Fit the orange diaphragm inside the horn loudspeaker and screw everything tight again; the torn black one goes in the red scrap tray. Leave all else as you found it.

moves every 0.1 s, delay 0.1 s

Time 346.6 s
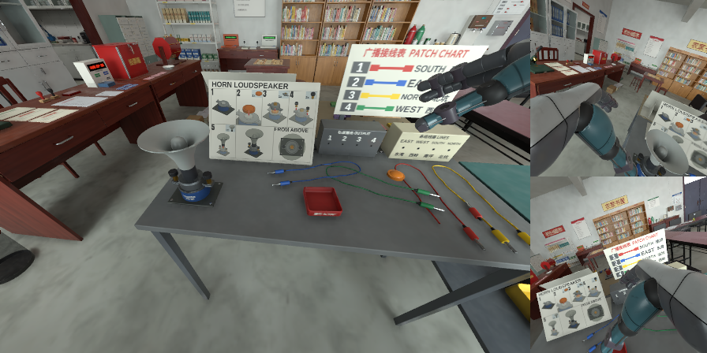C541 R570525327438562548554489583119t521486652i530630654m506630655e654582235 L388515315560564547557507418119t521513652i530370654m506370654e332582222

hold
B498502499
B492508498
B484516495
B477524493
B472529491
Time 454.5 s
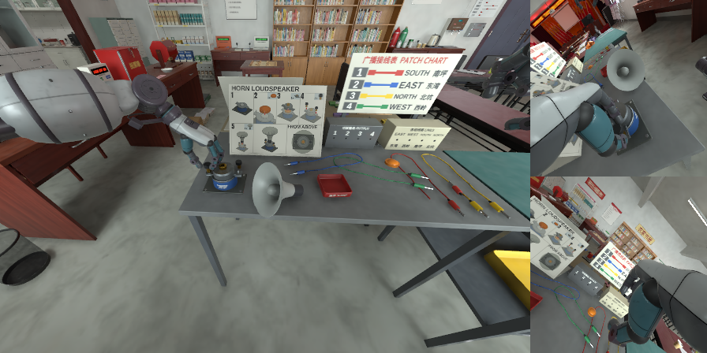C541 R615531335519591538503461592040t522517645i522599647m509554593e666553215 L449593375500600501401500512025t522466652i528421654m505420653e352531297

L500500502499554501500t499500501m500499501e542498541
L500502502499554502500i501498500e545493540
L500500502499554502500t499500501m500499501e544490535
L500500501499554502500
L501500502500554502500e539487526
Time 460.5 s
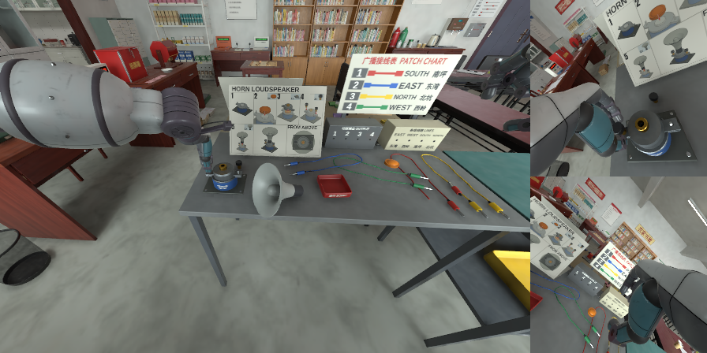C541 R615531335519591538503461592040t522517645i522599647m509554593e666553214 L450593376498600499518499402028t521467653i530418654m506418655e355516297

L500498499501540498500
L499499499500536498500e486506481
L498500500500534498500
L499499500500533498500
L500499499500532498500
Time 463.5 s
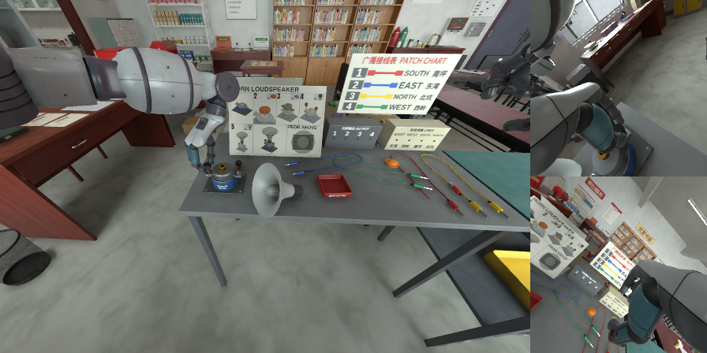C541 R615531335519591538503461592040t522517645i522599647m509554593e666553215 L449593377500600500541500591015t521461653i530425655m506426653e389516324

Re500497499 L498499498500446499500t506461483e471506484
L498500497500446499500e466504479
L498500497501446500500t506462484i499524490m501509496
L499500497501445499500t507463484i499522490e456503467
L499500497501445499500t507465486i499522491m501508497
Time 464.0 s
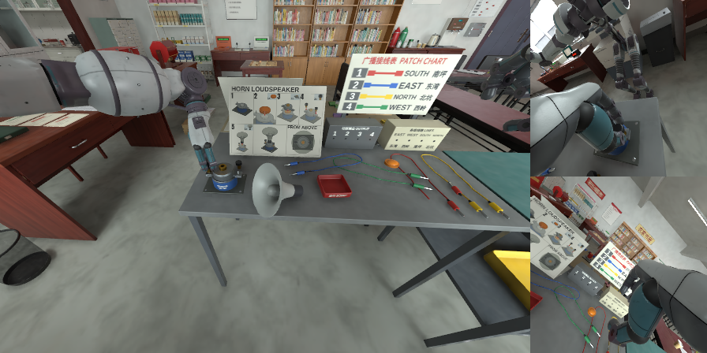C541 R615531335519591538503461592040t522517645i522599647m509554593e666552214 L449593376498600501447498585015t520461653i530425654m505426653e374519315

L499500497501446499500e457497459
L499500497501448498500t507467487i500521492
L499500497501452498500e466495461
L500500497501455499500
L500500497501461499500
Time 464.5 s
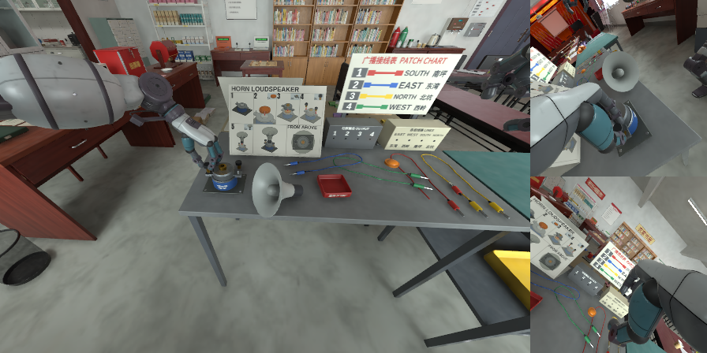C541 R615531335519591538503461592040t522517645i522599647m509554593e666552214 L449593376498600500400498505015t520460653i530425654m506425654e354517297

L500500497501467499500t507468487e486490478
L500500497501470499500
L500500497501471500500e491497486
L501500497501471500500e491506489
L501500497500472500500e493510493
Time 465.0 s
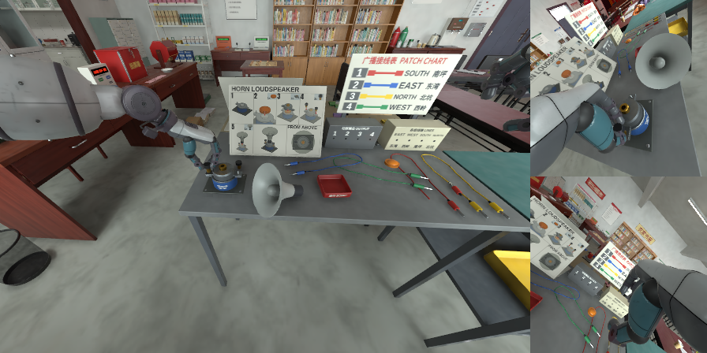C541 R615531335519591538503461592040t522517645i522599647m509554593e666552214 L449593376499600500416499445015t520460653i531425655m506425654e347513287

L501500497500472500500e495514497
L501500497500470501500e496517500
L501500498501467501500t508468487i498522491e499521505
L501500498501465501500e502523510
L501500499501463500500e509518517
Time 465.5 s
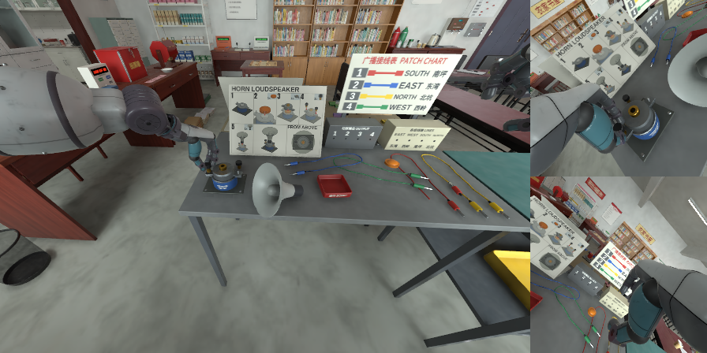C541 R615531335519591537503461592040t522517645i522599647m509554593e666552214 L450593376499600500457500410015t521460653i530424655m506425654e345520286

L501500499500458500500t506468487i500525490
L501500499500454501500
L501500500500450502500t504467486i500527489e534490540
L501500500500447502500e544486545
L500500501500446501500e547484543
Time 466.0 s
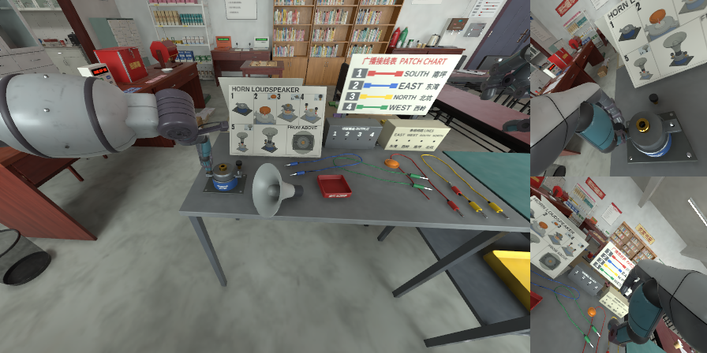C541 R615531335519591537503461592040t522517645i522599647m509554593e666552214 L450593376501600501535500406014t524459653i531423655m506425654e355524300

L500500501500446501500e548488540
L499501501499446502500e550476535
L499501502499446502500t503475491i497519493m500506497e551465529
L498500501499446502500t501491497i499506498m500502499e546467522
L497500501499449502500t500500499i500499500m500499500e539473516
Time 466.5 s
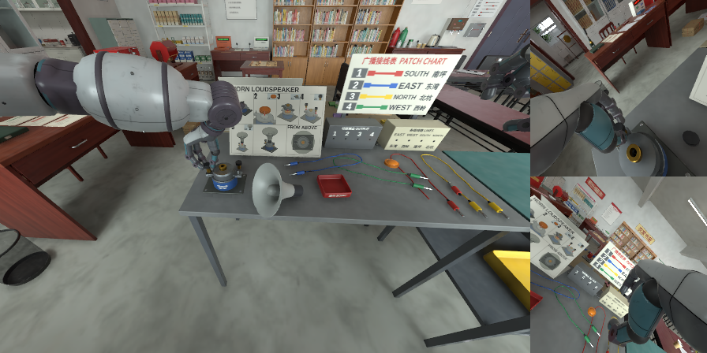C541 R615531335519591537503461592040t522517645i522599647m509554593e666553215 L450593377501600501598500478014t523460653i532424655m506426653e379512318

L498500501499468501500t500500499e525482509
L499500500499492501500t500499500i500498500m500498500
L499500500500520501500t501499500m500498500
L500500500500542500500t501501500i500497500m500496500
L500500499500552500500t500504500i500495500m500494501
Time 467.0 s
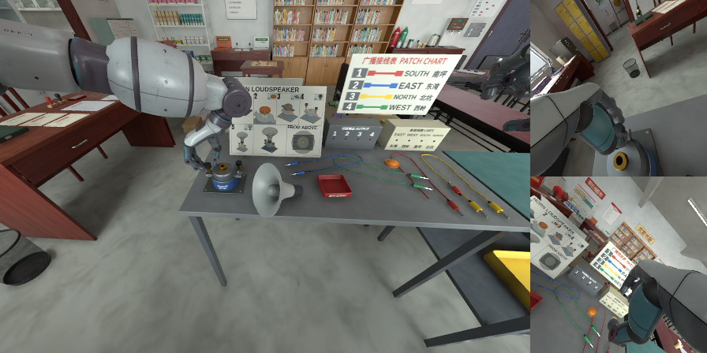C541 R615531335519591537503461592040t522517645i522599647m509554593e666552214 L449593377499600501599501514019t523463653i532422655m506424653e389504321

L500500498500554500500t498504500i499496500
L501500498500555500500i498498500e454513471
L502500498500555499500t498502500e448523466
L501500498500554499500t499500500m500499500
L500500498501554499500
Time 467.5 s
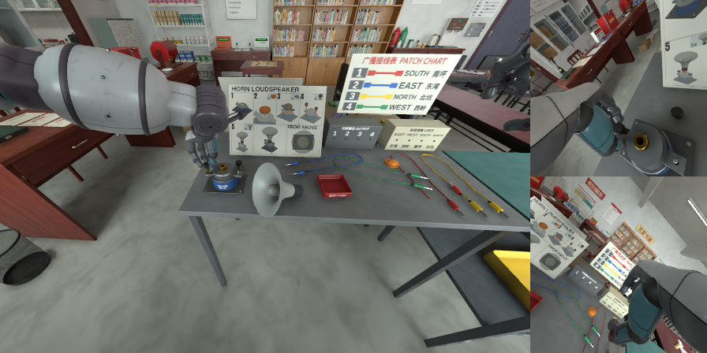C541 R615531335519591538503461592040t522517645i522599647m509554593e666552214 L450593376498600499567500425028t522467653i531418655m506419654e368508308

L500499498501551498500e455518457
L499499498501547498500
L499498499501543498500i499500500e473511468
L499499500500539498500
L500499500500536498500
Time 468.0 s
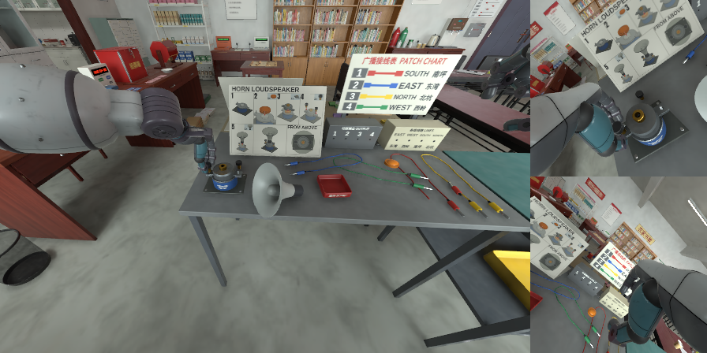C541 R615531335519591538503461592040t522517645i522599647m509554593e666552214 L450593375497600500483499401029t521467653i530417655m506418654e349516290

L499500499500534498500
L499499500500533498500
L500499500500531499500i501501500
L501500499500531499500e499519503
L502500498499532499500e500528507
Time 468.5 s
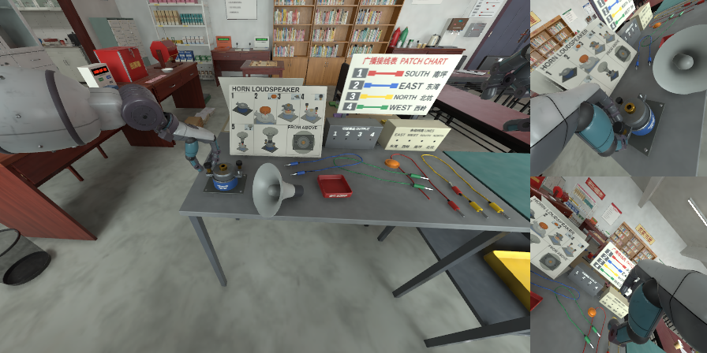C541 R615531335519591538503461592040t522517645i522599647m509554593e666552214 L449593376498600501429499430029t521467653i528417655m506418654e345520285

L499500500499533499500
L498500501499534499500
L498500501499537500500
L499500501499541501500
L500500501499544501500
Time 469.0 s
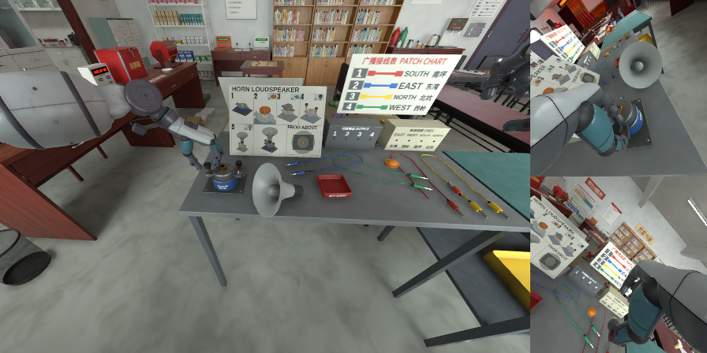C541 R615531335519591538503461592040t522517645i522599647m509554593e666552215 L449593375499600501401500485028t521467653i530418655m506418654e348530291

L500501502498548501500e532504537
L499501502498552501500
L500500502499554501500e543500542
L500500502499554502500e543492537
L500499502499554503500e544488534
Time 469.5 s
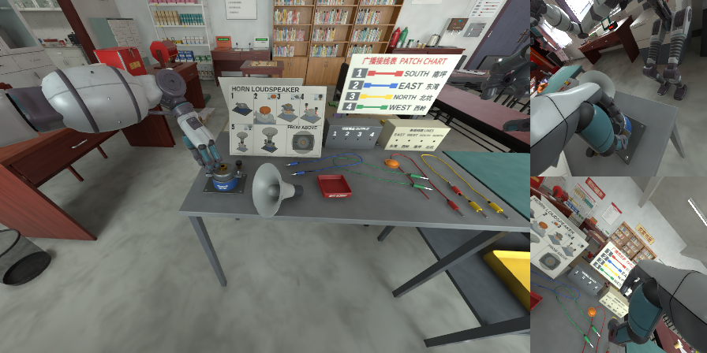C541 R615531335519591537503461592040t522517645i522599647m509554593e666552215 L448593375501600502427500569028t521467653i530418655m506418654e364532309

Re500499499 L500499502499554503500
L501500501499554503500e538481524
L501501501500554503500t500498500i500503500m500502500e536464519
L501498502500554503500t500495500i500505500m500504500e531456511
L500497501500546503500t500492500i500505500m500504500e522470507
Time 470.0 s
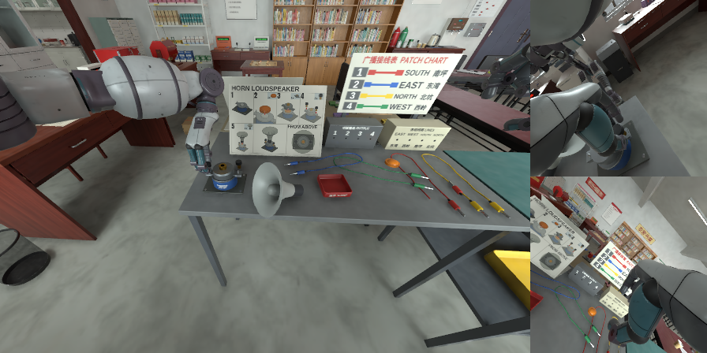C541 R615531335519591537503462592040t522517645i522599647m509554593e666553215 L449593376502600500518499598028t521466653i530419655m506418654e384523322

L499499500500525503500t500497500i500505500m500504500
L499499501501508502500t499502500i500505500m500504500
Li500501500m500504501
Lt500494499i500503499m500500499
Lt502478494i500512495m500504497
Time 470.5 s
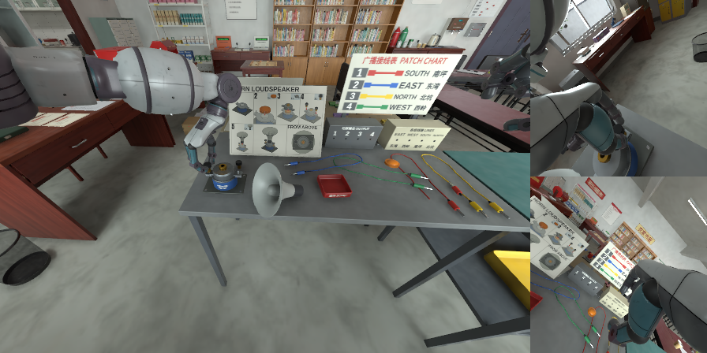C541 R615531335519591537503461592040t522517645i522599647m509554593e666553215 L449593377500600500557500582021t521466653i530425655m506424655e389515324

L501500500500498500500t502473492i499515494m500506497
L500500499500482500500t501479494i499512496m500504499e496502498
L499500498500461500500t502477493i499515495m501505499e492505497
L499500498500449500500t502472490i499517493m501506497
L499500498500446500500t503469488i499520492m501508496e475506486
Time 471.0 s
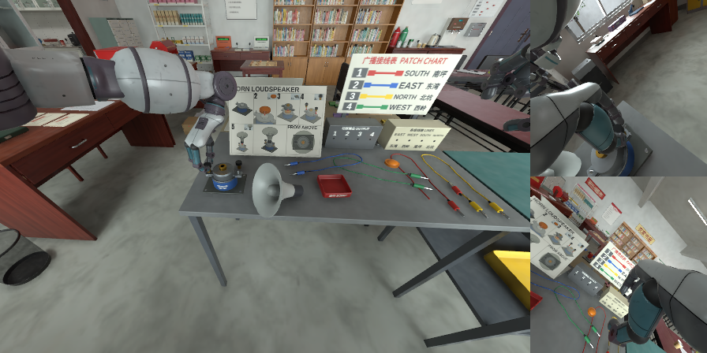C541 R615531335519591538503461592040t522517645i522599647m509554593e666552214 L449593376499600501533500595016t521462653i530426654m505425653e388516323

L499500498500446499500t504465486i499522491m501509496
L500500498501446499500t505462484i500524490m501510496e463505476
L500500498501446499500e459502470
L500500498500446498500
L500500498500446498500i496520491m500511495e456501461
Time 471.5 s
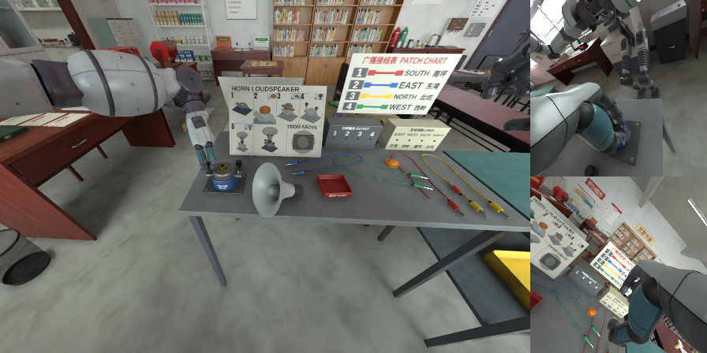C541 R615531335519591538503461592040t522517645i522599647m509554593e666552215 L449593376498600501439498579013t520461653i533430653m506425653e372518313

L500500498501446498500
L501499498501449499500t508465486i496518492e463494459
L501499499501453499500
L501500500501458499500e477491469
L500499500502464499500t508467487i497517492
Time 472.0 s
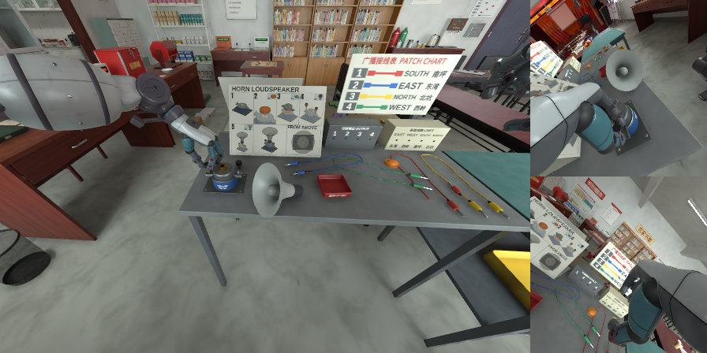C541 R615531335519591538503461592040t522517645i522599647m509554593e666553215 L449593375498600499400498497013t519461653i532430653m505424653e353517295

L500499500502469499500
L500500500501471499500t508469487
L500500500501471500500m501511496e491502488
L500500500501471500500t508467487i499520491m502512495e491511491
L499500500501470500500t507465485i499523490e493514494
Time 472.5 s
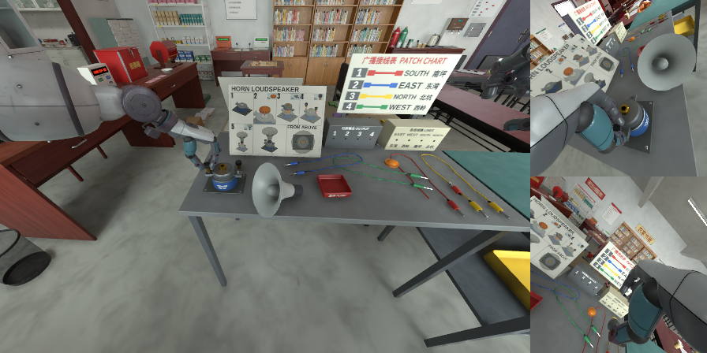C541 R615531335519591538503461592040t522517645i522599647m509554593e666553215 L450593375499600499419499441013t521460652i530427654m505424653e347513286

L499500500501470501500i500524490m502513495e495516498
L500500499501468501500t506465485e499518503
L499500500501465501500e503521509
L500500500501462501500e506522515
L500500500501458501500t505465485i494523490m501516493
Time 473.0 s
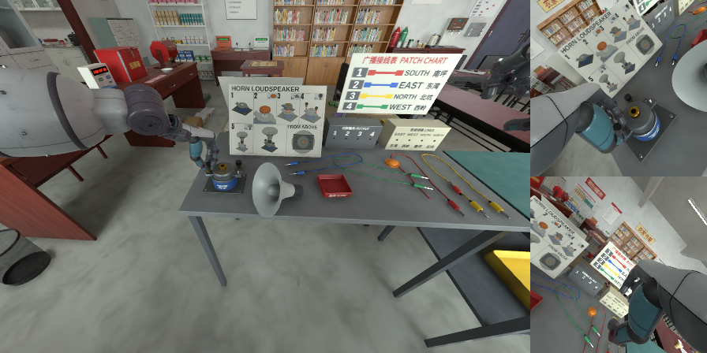C541 R615531335519591537503461592040t522517645i522599647m509554593e666553215 L450592376500600500465500406011t523458652i535430653m506424654e345522287

L500500500500455501500t504467487i494522491m501516494
L500500501500451501500t504468487i496522491e532493538
L499501500500448502500t504470488i500522491m502513495e539488542
L498501500500446502500t503472489i499520492m502512495e545484543
L499500500499446502500t502475491i498517493m501511495e547487541
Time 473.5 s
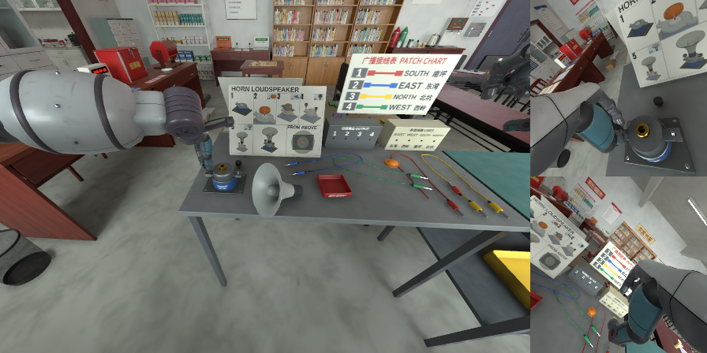C541 R615531335519591537503461592040t522517645i522599647m509554593e666553215 L450592377502600501547500412012t523459653i531428654m505424654e358523302

L499501500498446502500t501477492i498516494m501512495e550479537
L499500499498446502500t501478493e553463531
L498498499498446503500i499515494m502511495e551458524
L498497499499446503500t501477492e544470519
L499497499499461502500e530482512
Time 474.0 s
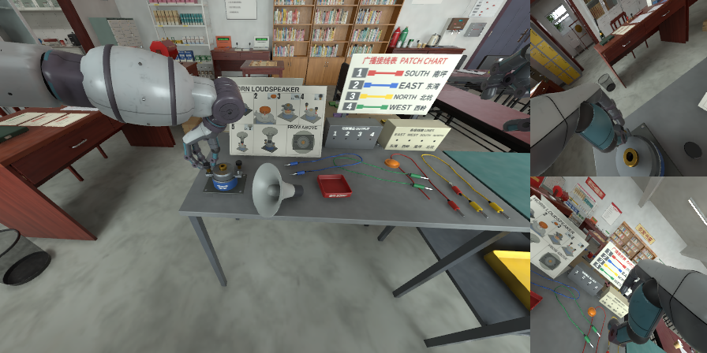C541 R615531335519591537503461592040t522517645i522599647m509554593e666553215 L450592377501600501600499492013t523460653i531428654m505425654e382509318

L499497499499483501500
Lt501474491i498516494m501511495
hold
hold
L500497500499502500500
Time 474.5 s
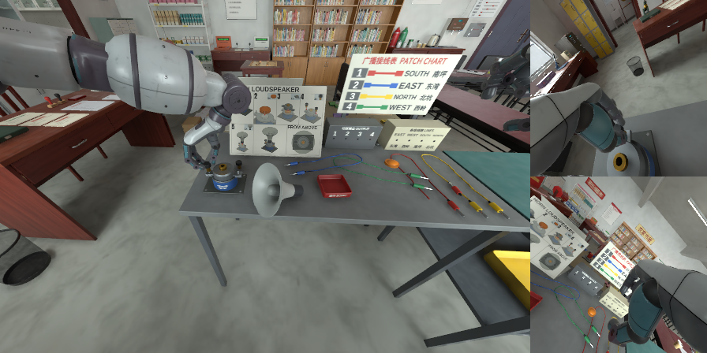C541 R615531335519591538503461592040t522517645i522599647m509554593e666553215 L449591377500600501596500527012t523460653i531429654m505425654e390504321

L500492500499505500500
L501490505500511500500
L502492512500517500500t501476491i498515494
L504497523500521500500
L506501536500524500500e509498504
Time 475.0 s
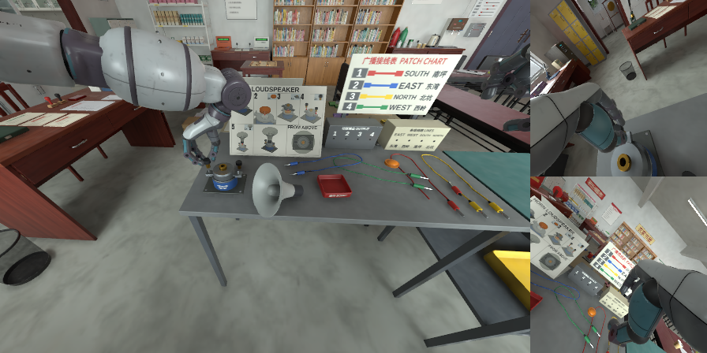C541 R615531335519591538503461592040t522517645i522599647m509554593e666553215 L450588379500600500599500512012t523460653i531429654m505425654e389503321

L508506543500526500500e510499505
L508509544500528500500t501474491i498516494m501512494e507504505
L506518534501529499500e498509502
L503528519501529499500e491511499
L501531508502525499500e485512496
